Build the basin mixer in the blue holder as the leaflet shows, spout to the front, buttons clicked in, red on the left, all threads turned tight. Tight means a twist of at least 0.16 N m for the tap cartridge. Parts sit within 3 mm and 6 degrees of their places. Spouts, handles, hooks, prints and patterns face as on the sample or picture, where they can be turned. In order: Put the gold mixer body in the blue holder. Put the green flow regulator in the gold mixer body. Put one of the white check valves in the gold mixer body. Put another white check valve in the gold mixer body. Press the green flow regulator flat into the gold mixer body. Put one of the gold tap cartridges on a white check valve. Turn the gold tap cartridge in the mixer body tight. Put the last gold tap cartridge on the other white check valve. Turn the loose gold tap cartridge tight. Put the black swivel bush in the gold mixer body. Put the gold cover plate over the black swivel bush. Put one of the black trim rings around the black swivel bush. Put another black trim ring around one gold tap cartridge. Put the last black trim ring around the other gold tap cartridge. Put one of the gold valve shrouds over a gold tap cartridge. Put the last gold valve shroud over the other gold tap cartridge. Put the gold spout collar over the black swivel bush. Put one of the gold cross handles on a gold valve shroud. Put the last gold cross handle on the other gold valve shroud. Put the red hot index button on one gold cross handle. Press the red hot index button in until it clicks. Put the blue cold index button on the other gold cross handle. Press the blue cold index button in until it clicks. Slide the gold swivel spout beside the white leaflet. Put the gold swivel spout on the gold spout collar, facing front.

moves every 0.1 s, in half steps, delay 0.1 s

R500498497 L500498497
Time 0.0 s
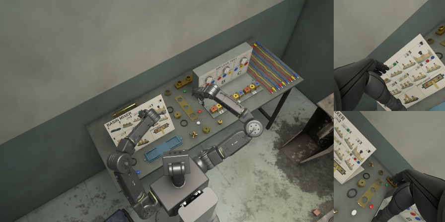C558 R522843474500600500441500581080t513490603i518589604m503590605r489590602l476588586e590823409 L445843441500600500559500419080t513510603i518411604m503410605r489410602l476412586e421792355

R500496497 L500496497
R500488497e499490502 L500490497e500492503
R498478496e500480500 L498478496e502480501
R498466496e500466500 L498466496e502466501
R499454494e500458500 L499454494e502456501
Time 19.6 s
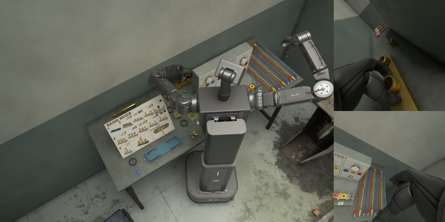C558 R654805531500600500498500600080t513490603i518589604m503590605r489590602l476588586e673785439 L511917574500600500418501442048t512491605i520431605m505431605r492466555l482467550e456834510

Lt500496500i500505500m500505500
Lt500496500i500505500m500505500
Lt500496500i500506500m500505500
Lt500495500i500505500m500505500
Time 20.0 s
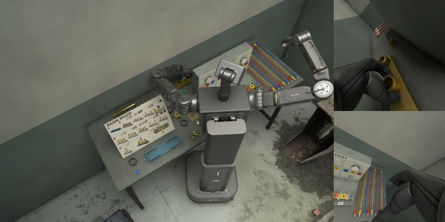C558 R654805531500600500498500600080t513490603i518589604m503590605r489590602l476588586e673785439 L511917574500600500418501442035t513486605i520438605m505438605r492466555l482467550e456834510

Lt500500499i500506500m500501500
Lt501488498i500506499m500506498r500500499l500500499
Lt502475493i499511496m500511495r500500497l501500498
L497500498t503466488i498515494m499516493
Li498515495m499515494l501500498
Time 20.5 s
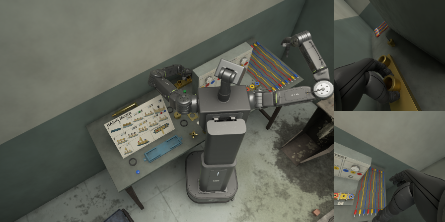C558 R654805531500600500498500600080t513490603i518589604m503590605r489590602l476588586e673785439 L511917574500600500418501442030t513484604i520442606m505440605r492466554l482467550e456834510

Li498516495m499516494r500500498l501500498
L498500499r500500498
Li498517495m500517494r500500498l500500498
hold
Lr500500498l500500498
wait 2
L498492499t502468488r500499498l500499498
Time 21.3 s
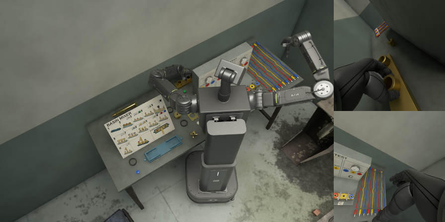C558 R654805531500600500498500600080t513490603i518589604m503590605r489590602l476588586e673785439 L511917574500600501418501442029t513483604i521442605m505441605r492466550l482467545e456834510

L498482499
L498464499e495468503
L500444497e490452502
L500422497e484442498
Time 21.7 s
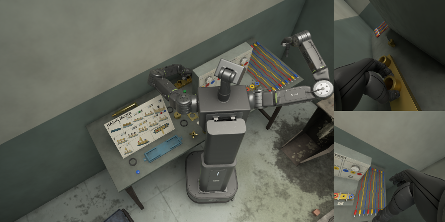C558 R654805532500600500498500600080t513490603i518589604m503590605r489590602l476588586e673785439 L511916574500600500418500442028t513483604i521442605m505440606r492466548l482466543e455833510

L501412496i497515495m500518492r500499499l500499500e484448498
L498404496t502471488i498512496m500519492
L500418497t502489496i499508498m500507499
L498424499t499515507i501494503m501493505r500501508l501502507
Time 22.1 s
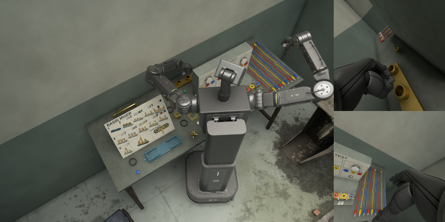C558 R654805530500600500498500600080t513490603i518589604m503590605r489590602l476588586e673785439 L511901574500600501419501442000t514458597i519453602m505456600r492465547l482465543e452823509

L498450499t499511507i501498503m500497505
Lt499508506i501500502m500499504l500501506
Lt499500502
Lt500496500i500506500m500505500
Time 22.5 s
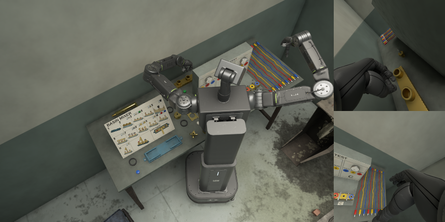C558 R654805531500600500498500600080t513490603i518589604m503590605r489590602l476588586e673785439 L511893574500600501418501442004t513469604i520451606m505453605r492466555l482468550e450818508

Lt500495500i500506500m500504500
L498502499t500504500i500497500m500495500
L498510499t500511500i500488500m500488500
L498518499t500517500i500484500m500483500
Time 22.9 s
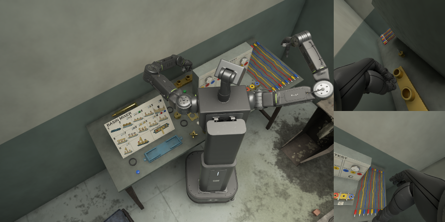C558 R654805531500600500498500600080t513490603i518589604m503590605r489590602l476588586e673785439 L511893574500600500418500442000t513466605i520456606m505456606r492466555l482467550e450818508

L498524499t500519500i500481500m500482500
L497528500t500518500i499482500m500482500
L497528500i499488499
L497528500
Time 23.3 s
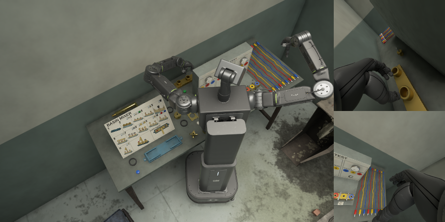C558 R654805531500600500498500600080t513490603i518589604m503590605r489590602l476588586e673785439 L511897574500600500418500442038t513486605i520435606m505435606r492466555l482467550e451820508

L496528499
L497528500
L497528500t500501500
L498526499
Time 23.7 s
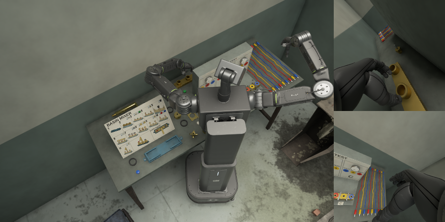C558 R654805531500600500498500600080t513490603i518589604m503590605r489590602l476588586e673785439 L510902575500600500418500442051t513492605i519429605m505428606r492466555l482467550e452824509

L498526499
L497526500
L497528500499500502500
L497526500
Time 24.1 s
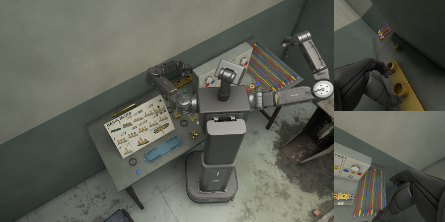C558 R654805531500600500498500600080t513490603i518589604m503590605r489590602l476588586e673785439 L510906575500600500418501442052t513493605i519429605m505428606r492466555l482467550e453827509

hold
hold
hold
L498512496
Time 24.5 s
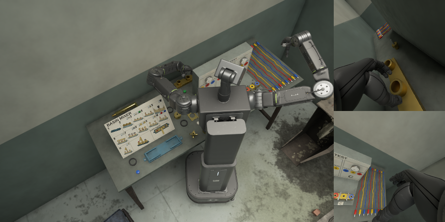C558 R654805531500600500498500600080t513490603i518589604m503590605r489590602l476588586e673785439 L510910575500600500418500442052t513493605i519429605m505428606r492466555l482467550e454829510

L497524498501500498500e509514505
L497534498e510520503
L498534499e510522500
L500524497
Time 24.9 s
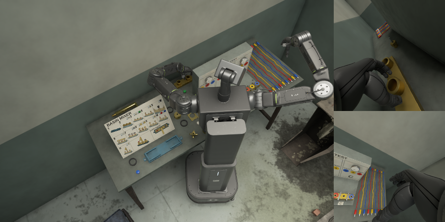C558 R654805531500600500498500600080t513490603i518589604m503590605r489590602l476588586e673785439 L510913575500600500418500442052t513493605i519429605m505428606r492466555l482467550e455831510

hold
hold
hold
Lt500498500i500503500m500503500
L498500499t500496500i500505500m500505500
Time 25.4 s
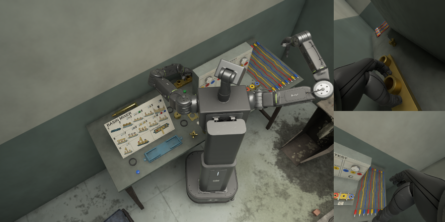C558 R654805531500600500498500600080t513490603i518589604m503590605r489590602l476588586e673785439 L510916575500600500418500442052t513493605i519429605m505428606r492466555l482467550e456833510

Lt500496500i500505500m500505500
Lt500496500i500505500m500505500
Lt500496500i500505500m500506500
Lt500496500i500505500m500506500
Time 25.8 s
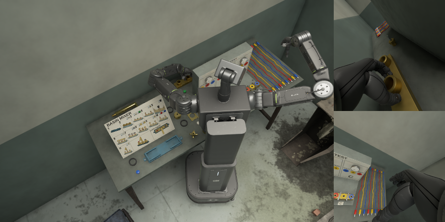C558 R654805531500600500498500600080t513490603i518589604m503590605r489590602l476588586e673785439 L510917575500600500418500442041t513489605i519435605m505434606r492466555l482467550e456834510

Lt500496500i500504500m500506500
Lt500496500i500504500m500506500
Lt500495499i500504500m500501499
Lt500499500i501500500m500502499
Lt500491498i500503499m500506498r500500499l500500499
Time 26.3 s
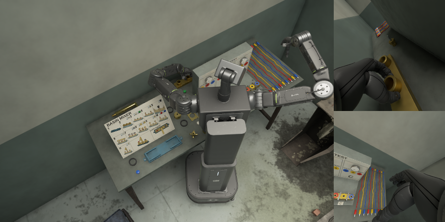C558 R654805531500600500498500600080t513490603i518589604m503590605r489590602l476588586e673785439 L510917575500600500418500442033t513485605i520440605m505439606r492466555l482467550e456834510

Lt501483496i499507498m500510497r500500497l501500498
Lt501479495i499510498m500512496
Ll501500498
L498500499i499510498m499512496r500500498l501500498
Lt501484497i499508499m499511497r500500498
Lt501484496r500500498l500500498
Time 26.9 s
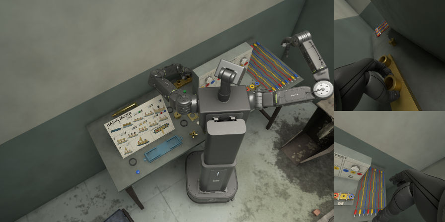C558 R654805531500600500498500600080t513490603i518589604m503590605r489590602l476588586e673785439 L510917575500600500418500442030t513483604i520441605m505440605r492466552l483467548e456834510

Lt501482496i499508498r500500498l500500498
Lt501483496i499507498m500510497r499500498
Lr499500498l500500498
Lt501481495i499508498m500511496r500499498
Lt501478495i498510498m500512496l500499499
Lt501476493i498511497m500513495r500499499l500499499
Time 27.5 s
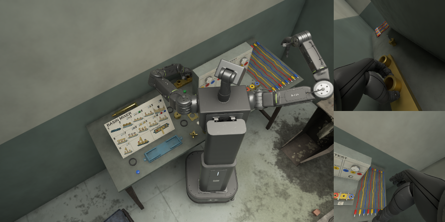C558 R654805531500600500498500600080t513490603i518589604m503590605r489590602l476588586e673785439 L510917575500600500418500442030t513483604i520441605m505441606r492465548l482467544e456834510

hold
L495500496r499499499l500499499
L485500493502502501500
L472500490502506501500
L460500489500508500500
L452500487500510500500t501479495i499514497m499516495r500499500
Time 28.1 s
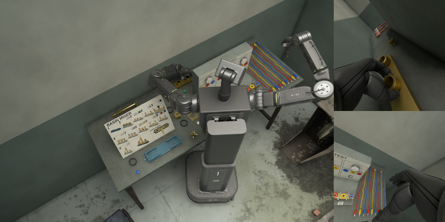C558 R654805531500600500498500600080t513490603i518589604m503590605r489590602l476588586e673785439 L508917575500600501417500444029t514481604i520439605m505439606r491464547l482465543e455834509

L449500487500510500500
L452500487500510500500t499481494i498515496
L466500491
L479500494
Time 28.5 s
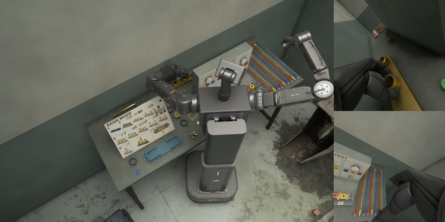C558 R654805531500600500498500600080t513490603i518589604m503590605r489590602l476588586e673785439 L501917573500600501414501449029t515480604i520438605m504438606r491464547l482465543e451836506

hold
hold
hold
L497498498t498479494i499513497m501514495
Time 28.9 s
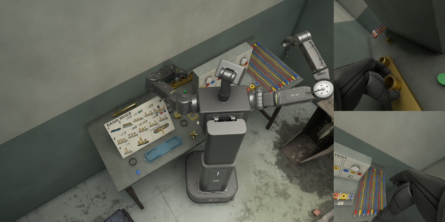C558 R654805531500600500498500600080t513490603i518589604m503590605r489590602l476588586e673785439 L500917573500600501414501449029t515482604i519440605m504440606r491464547l482465543e450837505

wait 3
Lt497481495i499510498m500512496
Lt499492498i500504499m500505498
Lt500501500i500499500m500499500
hold
Lt500501500i500498500m500498500
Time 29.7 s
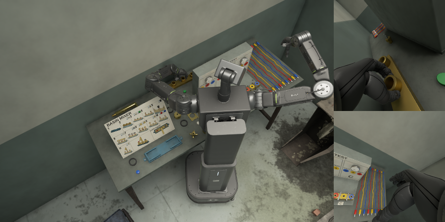C558 R654805531500600500498500600080t513490603i518589604m503590605r489590602l476588586e673785439 L500917573500600500414500449032t515484604i520439605m506439606r491464547l482465543e450837505

Lt500501500i500498500m500498500
Lt500504500i500495500m500495500
Lt499507500i500493500m500492500r500500503l501502502
L501500498t498505500m500494499r500502505l500502504
Lr500503504l500501503
Lr500502504l500500502
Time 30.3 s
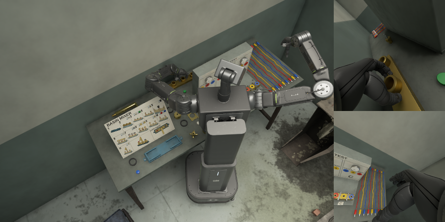C558 R654805531500600500498500600080t513490603i518589604m503590605r489590602l476588586e673785439 L500917573500600500414500449046t514490604i520432605m506431606r491464550l482467545e450837505

Lt499500500r500501504l501500501
Lr500499503l501500501
L497488498r500500502l500500501
L497474498l500500501
